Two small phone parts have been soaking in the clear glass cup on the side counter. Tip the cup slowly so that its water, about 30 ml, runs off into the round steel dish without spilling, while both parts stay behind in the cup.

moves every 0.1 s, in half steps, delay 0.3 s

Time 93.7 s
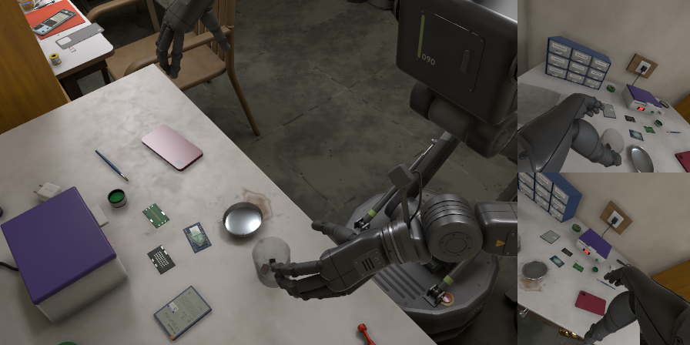C548 R460631442500600501419500442096t515488623i521606624m504606625r487607622l472604602e483623523 L502658352433550555564500577087t515504624i521403626m504402625r488402622l472402605e629637342

L501496502
hold
hold
hold
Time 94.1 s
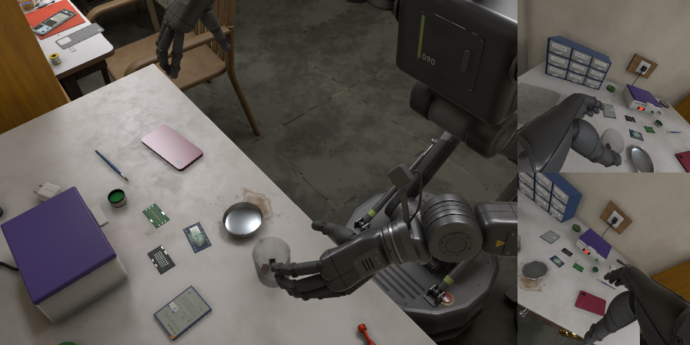C548 R460631442500600501419500442096t515488623i521606624m504606625r487607622l472604602e483623523 L502658352433550555564500577087t515504624i521403626m504402625r488402622l472402605e629637342

hold
hold
hold
hold
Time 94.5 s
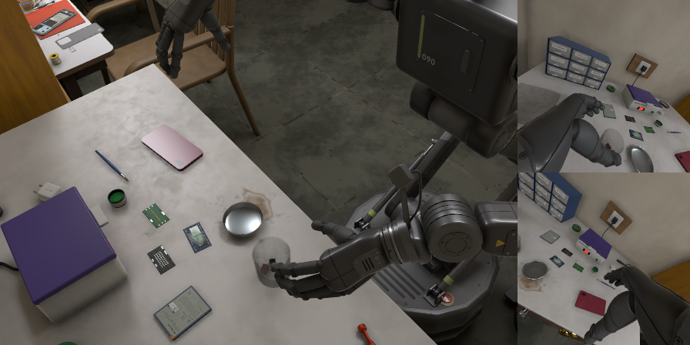C548 R460631442500600501419500442096t515488623i521606624m504606625r487607622l472604602e483623523 L502658352433550555564500577087t515504624i521403626m504402625r488402622l472402605e629637342

done
